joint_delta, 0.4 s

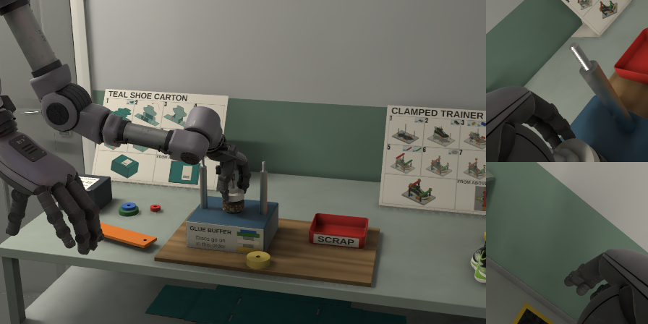R joints 8 35 122 30 -88 18, 487 -386 390, 0 0 -100, 100 0 0, 96, tips 15 -12 123, 26 105 124, 5 106 125, -16 106 122, -40 102 103. L joints 15 5 66 -31 -70 78, 512 413 139, 0 0 -100, -34 -94 0, 50, tips 15 -12 125, 23 -77 125, 5 -78 125, -11 -40 66, -27 -38 60. Torso joints 736. Base. Camera 928 -1095 763, -24 91 -33, 97 25 0

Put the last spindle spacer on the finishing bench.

L498501519504485490483t501484498i499508499m500508498r500500495l500500497 B500500500
